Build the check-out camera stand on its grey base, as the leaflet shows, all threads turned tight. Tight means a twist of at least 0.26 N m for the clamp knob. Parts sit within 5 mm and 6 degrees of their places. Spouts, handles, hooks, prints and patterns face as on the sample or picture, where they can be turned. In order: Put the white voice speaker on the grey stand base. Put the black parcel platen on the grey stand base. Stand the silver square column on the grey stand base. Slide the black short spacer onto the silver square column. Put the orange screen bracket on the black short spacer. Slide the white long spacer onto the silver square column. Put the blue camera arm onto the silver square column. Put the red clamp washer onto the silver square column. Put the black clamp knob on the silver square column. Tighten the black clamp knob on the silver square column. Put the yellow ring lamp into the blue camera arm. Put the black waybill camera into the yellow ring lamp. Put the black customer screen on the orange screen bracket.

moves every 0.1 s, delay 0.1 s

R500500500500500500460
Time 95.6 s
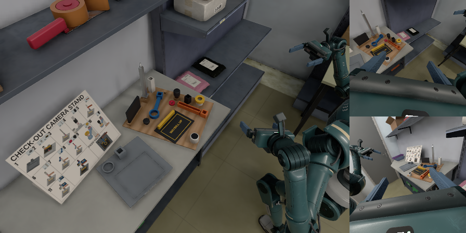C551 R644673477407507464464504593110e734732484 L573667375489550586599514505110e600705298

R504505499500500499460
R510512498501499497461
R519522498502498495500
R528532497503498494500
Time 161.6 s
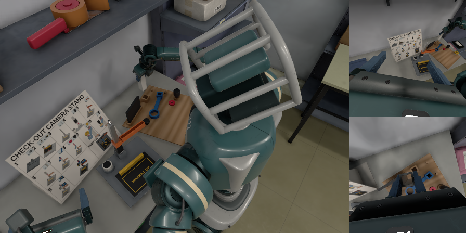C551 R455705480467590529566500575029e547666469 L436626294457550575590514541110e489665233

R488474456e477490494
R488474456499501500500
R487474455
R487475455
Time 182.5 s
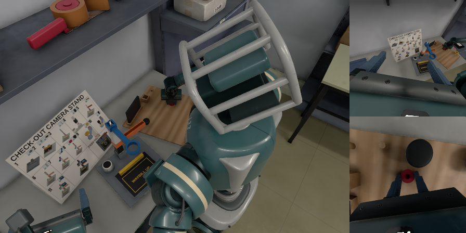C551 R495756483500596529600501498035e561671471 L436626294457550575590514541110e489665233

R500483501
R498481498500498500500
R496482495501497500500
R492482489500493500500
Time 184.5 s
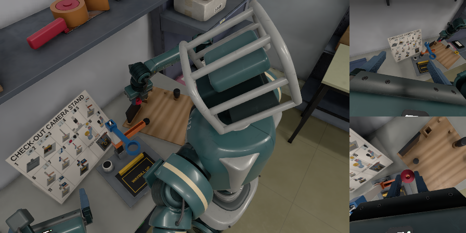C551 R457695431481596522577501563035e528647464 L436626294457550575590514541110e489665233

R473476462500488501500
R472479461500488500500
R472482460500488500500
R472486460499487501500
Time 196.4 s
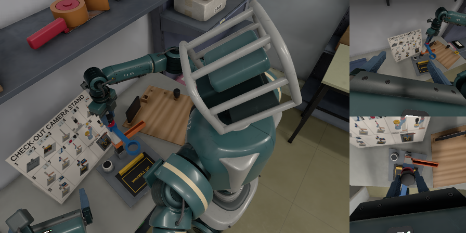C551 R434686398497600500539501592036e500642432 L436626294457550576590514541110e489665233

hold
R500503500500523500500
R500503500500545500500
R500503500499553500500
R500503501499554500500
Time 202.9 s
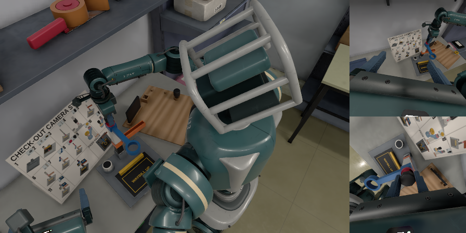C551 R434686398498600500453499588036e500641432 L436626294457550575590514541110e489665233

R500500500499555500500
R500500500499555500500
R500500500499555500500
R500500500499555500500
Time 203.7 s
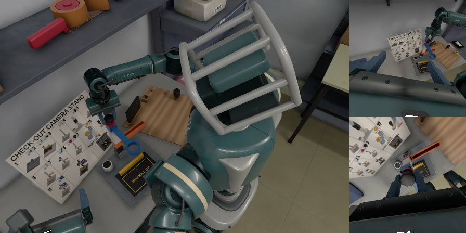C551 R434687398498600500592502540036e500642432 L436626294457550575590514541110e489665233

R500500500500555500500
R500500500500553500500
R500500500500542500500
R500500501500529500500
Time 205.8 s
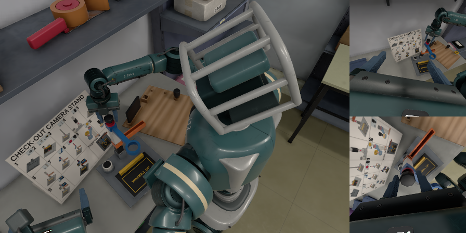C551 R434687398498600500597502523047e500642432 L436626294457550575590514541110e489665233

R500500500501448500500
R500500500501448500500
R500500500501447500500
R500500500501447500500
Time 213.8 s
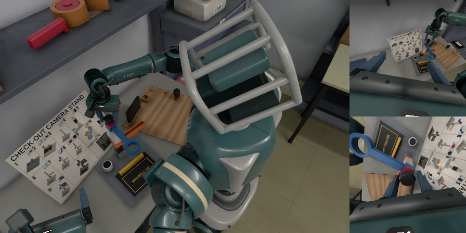C551 R434687398497600500401497488047e500641433 L436626294457550575590514541110e489665233

R500500500500489500500
hold
R500500500500500500478
hold
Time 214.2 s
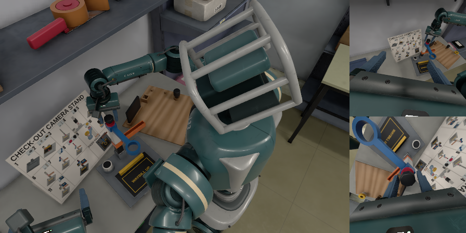C551 R434687398497600500402497478046e500641433 L436626294457550575590514541110e489665233

hold
hold
hold
hold
R500500500500504500500
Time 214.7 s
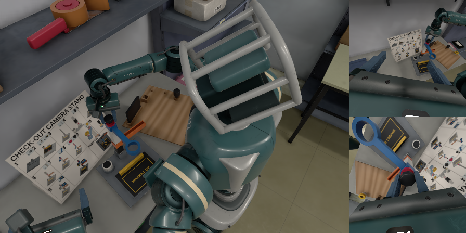C551 R434687398497600500402497479036e500641433 L436626294457550575590514541110e489665233

R500500500500523500500
R500500500499544500500e501504501
R500500500499553500500
R500500500499555500500
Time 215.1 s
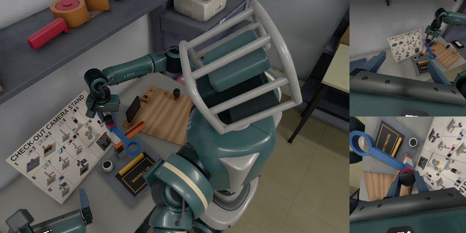C551 R434687398497600500402497522036e500642432 L436626294457550575590514541110e489665233

R500500500499555500500
R500500500499555500500
R500500500499555500500
R500500500499555500500
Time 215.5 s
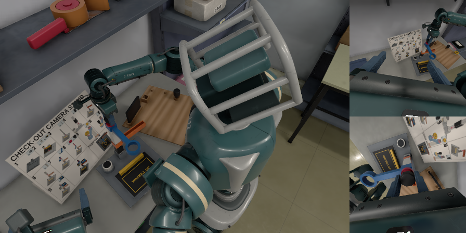C551 R434687398497600500441498581036e500642432 L436626294457550575590514541110e489665233

R500500500499555500500
R500500500499555500500
R500500500499555500500
R500500500499555500500
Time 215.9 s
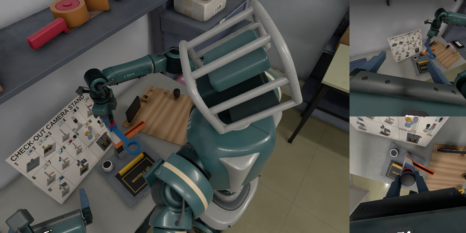C551 R434687398498600500519501598036e500642432 L436626294457550575590514541110e489665233

R500500500499555500500
R500500500499555500500
R500500500499555500500
R500500500499555500500
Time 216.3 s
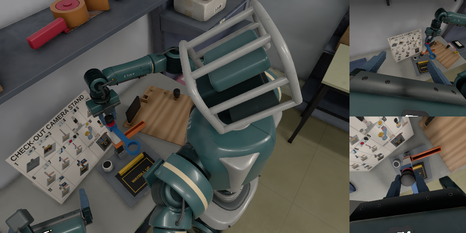C551 R434687398498600500585502553036e500642432 L436626294457550575590514541110e489665233

R500500500499555500500e500505500
R500500500499554500500
R500500500499545500500
R500500500500533500500
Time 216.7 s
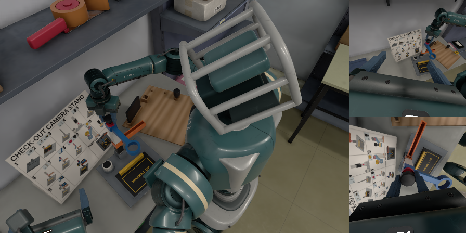C551 R434687398498600500594502466036e500643432 L436626294457550575590514541110e489665233

R500500500500518500500
hold
hold
R500500501500500500511
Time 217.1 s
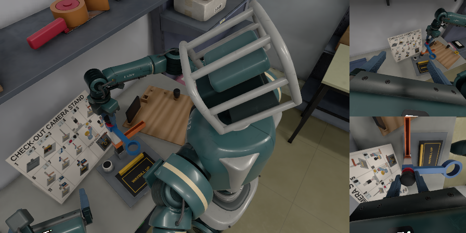C551 R434687398498600500584502446036e500643432 L436626294457550575590514541110e489665233

hold
hold
hold
R500500499500496500500
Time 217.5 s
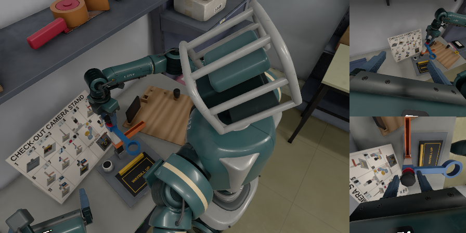C551 R434687398498600500584502445047e500643432 L436626294457550575590514541110e489665233

R500500499500478500500
R500500500501459500500
R500500501501449500500
R500500500501448500500
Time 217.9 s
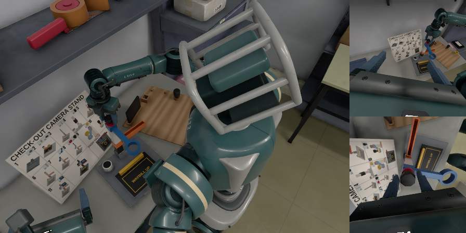C551 R434687398498600500597502475047e500643432 L436626294457550575590514541110e489665233

R500500500501448500500
R500500500501447500500
R500500500501447500500
R500500500501448500500
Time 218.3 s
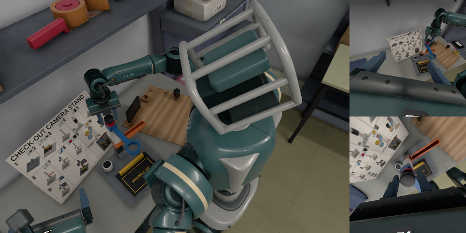C551 R434687398498600500586502551047e500642432 L436626294457550575590514541110e489665233

R500500500501448500500
R500500500501448500500
R500500500500448500500
R500500500500448500500
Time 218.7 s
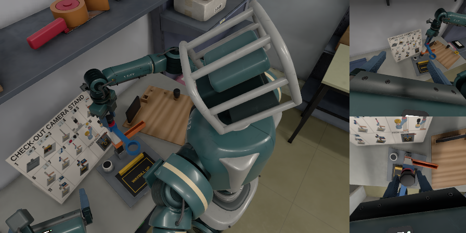C551 R434687398498600500525500597047e500642432 L436626294457550575590514541110e489665233

R500500500501448500500
R500500500501448500500
R500500500501447500500
R500500500501448500500
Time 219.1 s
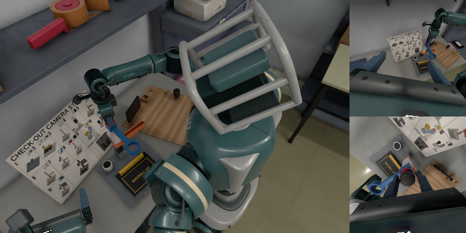C551 R434687398498600500450499586047e500641432 L436626294457550575590514541110e489665233

R500499500501448500500
R500499500501447500500
R500500500501447500500
R500501500501451500500
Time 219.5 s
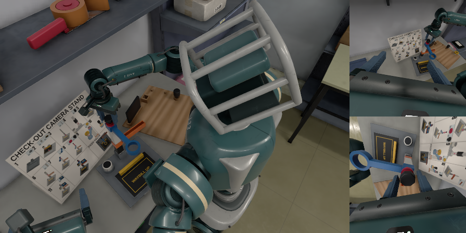C551 R434687398497600500403497525047e500641433 L436626294457550575590514541110e489665233

R500500500500470500500
hold
R500500500500499500500
R500500500500500500478
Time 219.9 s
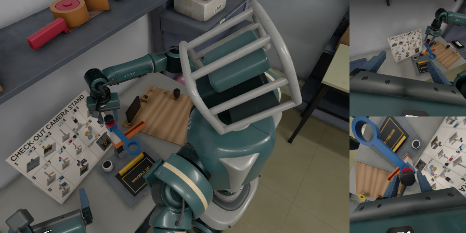C551 R434687398497600500402497479047e500641433 L436626294457550575590514541110e489665233

hold
hold
hold
R500500500500504500500
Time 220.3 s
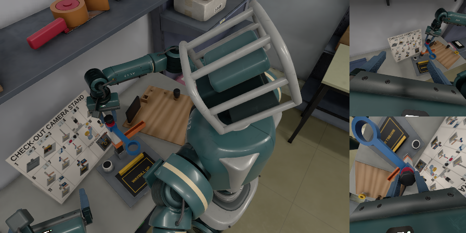C551 R434687398497600500402497479036e500641433 L436626294457550575590514541110e489665233

R500500500500523500500
R500500500499543500500
R500500500499553500500
R500500500499555500500e500504500
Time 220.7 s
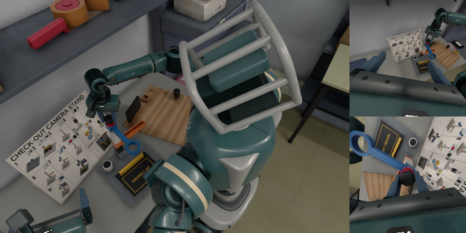C551 R434687398497600500401497512036e500641433 L436626294457550575590514541110e489665233

R500500500499555500500
R500500500499554500500
R500500500499555500500
R500500499499555500500
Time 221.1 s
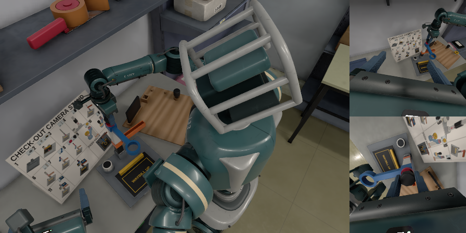C551 R434687398498600500441498581036e500642432 L436626294457550575590514541110e489665233

R500500500499555500500
R500500500499555500500
R500500500499555500500
R500500500499555500500
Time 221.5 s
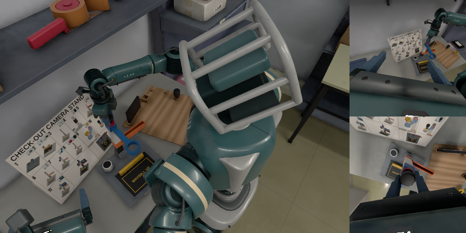C551 R434687398498600500519500598036e500642432 L436626294457550575590514541110e489665233

R500500500499555500500
R500500500499555500500
R500500500499555500500
R500500500499555500500
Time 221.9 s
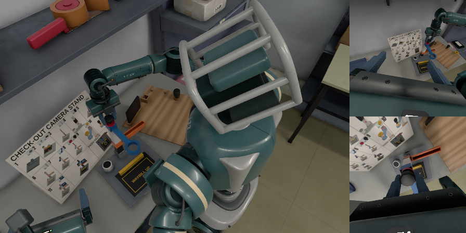C551 R434687398498600500590502544036e500642432 L436626294457550575590514541110e489665233

R500500500499555500500
R500500500500554500500
R500500500500545500500
R500500501500533500500
